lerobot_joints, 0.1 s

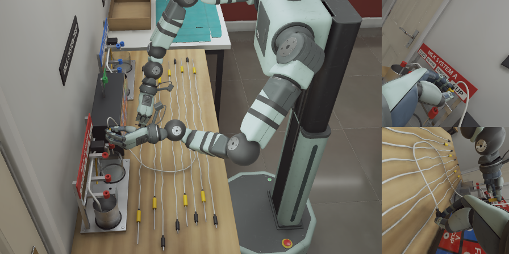R joints 100 -12 5 77 -29 5 -79, 534 24 49, 35 -1 -94, 1 100 0, 0, tips 18 32 104, 13 50 105, 6 38 53, -9 32 49. L joints 39 37 96 88 -66 35 -51, 617 203 187, 89 -46 -1, -46 -89 -3, 6, tips 13 -31 104, 20 -49 105, 6 -50 105, -9 -36 47. Torso joints 834. Base. Camera 437 1112 1039, -6 -73 -68, -100 7 1
{"right_j1.pos": 100.3, "right_j2.pos": -12.1, "right_j3.pos": 4.8, "right_j4.pos": 77.4, "right_j5.pos": -29.1, "right_j6.pos": 4.7, "right_j7.pos": -79.3, "right_grip.pos": 0, "right_thumb_x.pos": 17.8, "right_thumb_y.pos": 32.1, "right_thumb_z.pos": 103.9, "right_index_x.pos": 13.0, "right_index_y.pos": 50.4, "right_index_z.pos": 105.5, "right_middle_x.pos": 5.7, "right_middle_y.pos": 37.8, "right_middle_z.pos": 52.9, "right_ring_x.pos": -8.8, "right_ring_y.pos": 32.1, "right_ring_z.pos": 49.0, "left_j1.pos": 39.1, "left_j2.pos": 36.7, "left_j3.pos": 96.2, "left_j4.pos": 87.7, "left_j5.pos": -66.1, "left_j6.pos": 35.3, "left_j7.pos": -50.8, "left_grip.pos": 7, "left_thumb_x.pos": 12.5, "left_thumb_y.pos": -31.3, "left_thumb_z.pos": 104.0, "left_index_x.pos": 19.9, "left_index_y.pos": -49.2, "left_index_z.pos": 105.4, "left_middle_x.pos": 5.9, "left_middle_y.pos": -49.7, "left_middle_z.pos": 104.9, "left_ring_x.pos": -8.8, "left_ring_y.pos": -35.5, "left_ring_z.pos": 47.3, "t1.pos": 834.2, "forward.pos": 0.0, "left.pos": 0.0, "turn_left.pos": 0.0}

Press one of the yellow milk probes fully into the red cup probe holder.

{"right_j1.pos": 100.3, "right_j2.pos": -12.1, "right_j3.pos": 4.8, "right_j4.pos": 77.3, "right_j5.pos": -29.1, "right_j6.pos": 4.6, "right_j7.pos": -79.2, "right_grip.pos": 0, "right_thumb_x.pos": 17.4, "right_thumb_y.pos": 41.0, "right_thumb_z.pos": 100.6, "right_index_x.pos": 14.2, "right_index_y.pos": 42.0, "right_index_z.pos": 103.0, "right_middle_x.pos": 5.7, "right_middle_y.pos": 37.9, "right_middle_z.pos": 52.9, "right_ring_x.pos": -8.8, "right_ring_y.pos": 32.0, "right_ring_z.pos": 49.0, "left_j1.pos": 38.3, "left_j2.pos": 35.6, "left_j3.pos": 95.6, "left_j4.pos": 85.0, "left_j5.pos": -65.9, "left_j6.pos": 34.3, "left_j7.pos": -49.2, "left_grip.pos": 0, "left_thumb_x.pos": 19.4, "left_thumb_y.pos": -71.8, "left_thumb_z.pos": 76.2, "left_index_x.pos": 15.6, "left_index_y.pos": -26.8, "left_index_z.pos": 93.8, "left_middle_x.pos": 3.3, "left_middle_y.pos": -28.7, "left_middle_z.pos": 91.9, "left_ring_x.pos": -8.7, "left_ring_y.pos": -35.6, "left_ring_z.pos": 47.2, "t1.pos": 833.9, "forward.pos": -0.2, "left.pos": 0.1, "turn_left.pos": 0.0}
